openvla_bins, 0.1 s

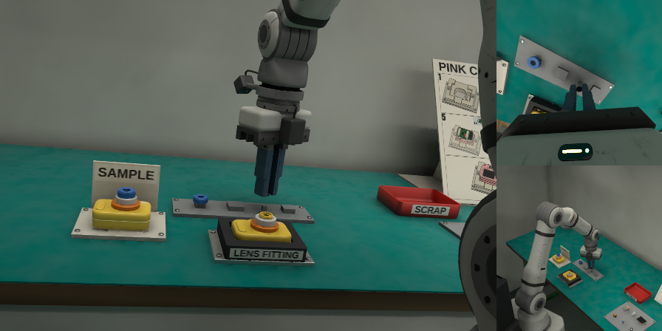R 28 33 743, -13 96 25, 72 -8 69, 11. Camera 262, 12 -96 -25

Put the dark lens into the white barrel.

128 123 114 128 128 128 18
